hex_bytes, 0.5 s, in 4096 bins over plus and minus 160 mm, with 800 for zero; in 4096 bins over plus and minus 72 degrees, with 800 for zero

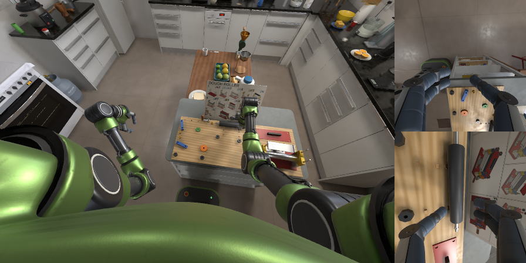R 296 815 509, 1 92 39, 2 -39 92, 49, tips 0 -33 146, 12 32 146, -12 32 146. L -382 664 389, 0 100 0, 27 0 96, 35, tips 0 26 145, 12 -26 146, -12 -26 146. Base. Head 8 62. Camera 1825, 0 88 47, 100 0 0

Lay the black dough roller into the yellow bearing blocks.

8A282192882B7DD8619DB8008008008008008008008008008067FD802800800800B90800800800800800800800800800800800800800800
